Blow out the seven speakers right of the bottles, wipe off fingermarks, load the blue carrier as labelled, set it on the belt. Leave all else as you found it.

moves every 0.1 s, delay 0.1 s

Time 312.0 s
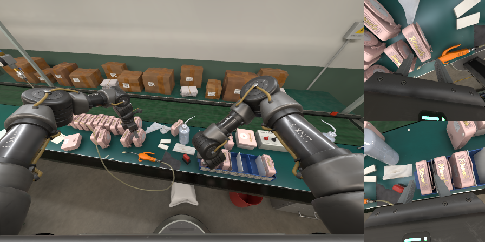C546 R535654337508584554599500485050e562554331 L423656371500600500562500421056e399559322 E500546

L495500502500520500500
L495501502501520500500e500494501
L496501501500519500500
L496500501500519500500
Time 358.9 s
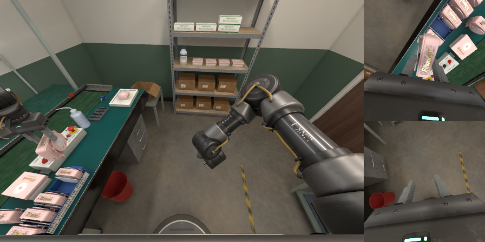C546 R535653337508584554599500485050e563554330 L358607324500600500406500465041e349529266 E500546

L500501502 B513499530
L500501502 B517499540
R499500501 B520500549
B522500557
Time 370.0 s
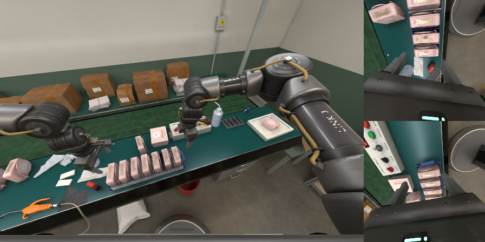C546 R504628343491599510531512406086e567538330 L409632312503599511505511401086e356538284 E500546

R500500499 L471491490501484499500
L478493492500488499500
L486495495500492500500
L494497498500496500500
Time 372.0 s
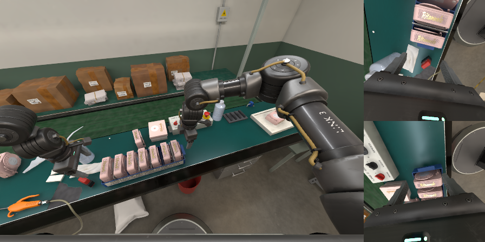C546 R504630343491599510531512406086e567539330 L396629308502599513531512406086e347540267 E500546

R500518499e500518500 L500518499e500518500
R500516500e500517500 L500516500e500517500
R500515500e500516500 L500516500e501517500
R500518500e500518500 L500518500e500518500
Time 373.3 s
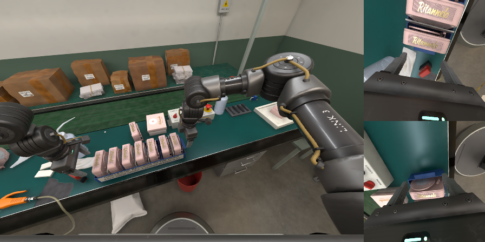C546 R504627343491599510531512406086e568538330 L396627308502599513531512406086e347540266 E500546

R499510501 L500510501
R498517502 L500517503
R498521503 L500521504500500501500
R498522503 L500522504e502513509
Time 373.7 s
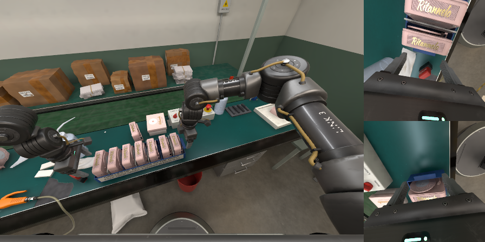C546 R504631343491599510531512406086e567541330 L396631308502599513531512406086e348541268 E500546

R498521502 L500521503e501515506
R498520502 L501520502e501516505
R498519501 L501519502e500515503
R499516502 L501516502
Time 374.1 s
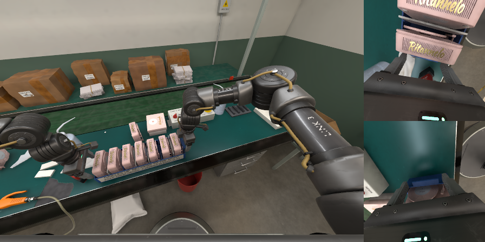C546 R503640344491599509531512406086e565547331 L396640310501599513531512406086e349546271 E500546

R499513501 L500512502
R500507500 L500507501
R500502500
L500500499
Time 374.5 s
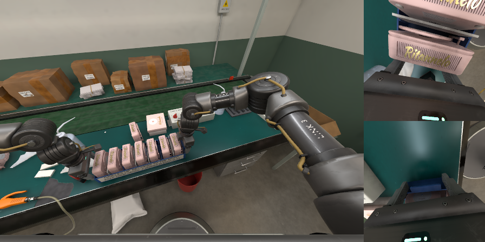C546 R502645345491599509531512406086e564551331 L396645310501599513531512406086e349550272 E500546

hold
R500500500500500500460 L500500499500500500460
R500500500500500500460 L500500500500500500460
R500500500500500500460 L500500500500500500460
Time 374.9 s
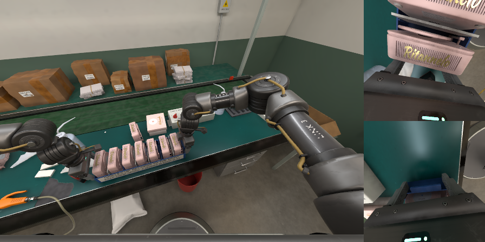C546 R502645345491599510531512406086e564551331 L396645310501599513531512406086e349550272 E500546

R500500499500500500460 L500500500500500500460
R500500500500500500460 L501500500500500500490
R500500500500500500490 L500500500500500500490
R500500500500500500490 L500500500500500500490
R500500500500500500490
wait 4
R500494500 L501494500
R500487500 L501487500
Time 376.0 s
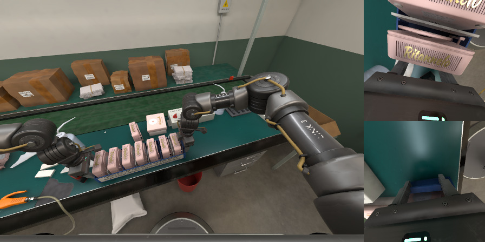C546 R502645345491599510531512406069e564551331 L396645310501599513531512406069e349550272 E500546

R500475500 L501475500
R500464499e504474499 L501464499
R501458499e503468497 L501456499
R501455499 L501455499
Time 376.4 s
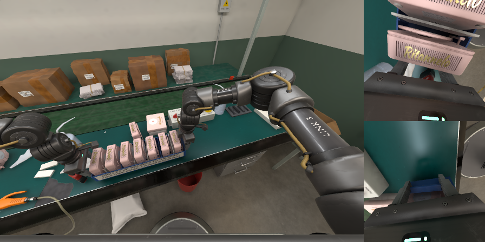C546 R503638345491599509531512406069e565546330 L396638310501599513531512406069e348547270 E500546

R501456500 L501457500
R500456501 L501457500e501477494
R500458499e501464493 L501458499e502472494
R501458499e500461491 L501458500e503471493
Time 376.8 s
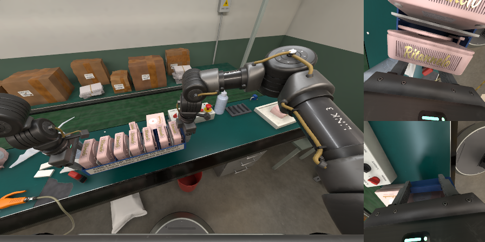C546 R503620345491599509531512406069e566533328 L396620310502599513531512406069e348540266 E500546

R501459499e501466490 L501459499e503473493
R500461499e501473491 L501461499500500500500e504474493
R500469499e501480493 L501469499e503480494
R500479500e501487495 L501478500e503487497
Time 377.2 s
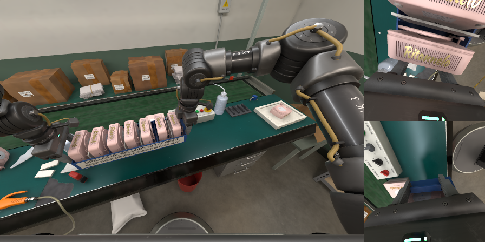C546 R503605345491599509531512406069e567520325 L396605310502599513531512406069e349530264 E500546

R500489500e500493497 L501488500e502494499
Re500497499 Le501497500
R500497499
hold
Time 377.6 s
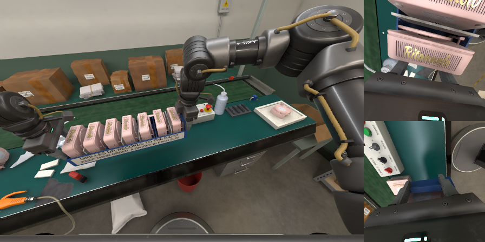C546 R503600345491599509531512406069e567517324 L396600310502599513531512406069e349526263 E500546

hold
B503500504
B512500517
B524501535
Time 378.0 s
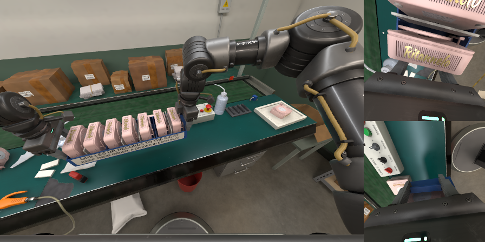C546 R503600345491599509531512406069e567517324 L396600310502599513531512406069e349527263 E500546

R498499502 L498499501 B535502552
B541502561
R497498501 L498499500 B544502563
B542502560
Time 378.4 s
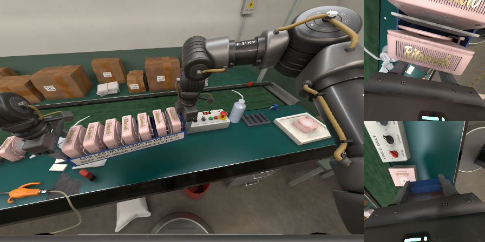C546 R502600345491599509531512406069e566517324 L396600310502599513531512406069e349527262 E500546

B535502551
B525501537
L502496497 B513501519
R502496497
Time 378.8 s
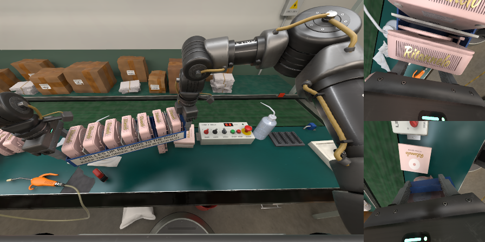C546 R502601345491599509531511406069e567517323 L396601310502599513531512406069e350527261 E500546

R504496496 L504495497
hold
hold
hold
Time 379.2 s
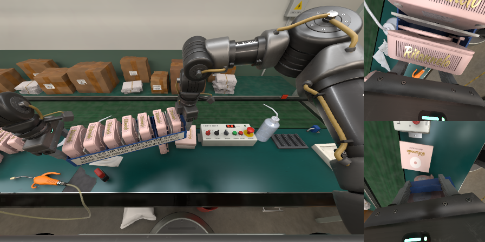C546 R502600345491599509531512406069e566517324 L396600310502599513531512406069e349527263 E500546

hold
hold
hold
hold
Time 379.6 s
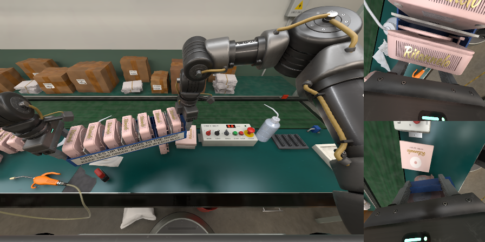C546 R503600345491599509531512406069e567517324 L396600310502599513531512406069e350527263 E500546

hold
R500491500e499491496 L500491499e501493498 B500500500
R502484501e499482492 L502483501e504486498
R508475507e503478490 L508475508e509478505
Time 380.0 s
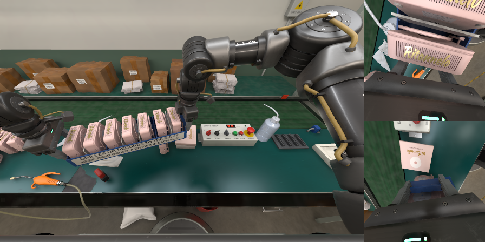C546 R503600345491599509531511406069e567516323 L396600310502599513531512406069e350526262 E500546

R515472514501501500500e508481491 L514472518500501500500e515474515
R523477522500503500500e512487494 L520476534500503500500e522472527
R529485527500505500500e515494496 L524484547500505500500e529474537
R533492531501506500500e516498498 L526491553500506500500e533479542
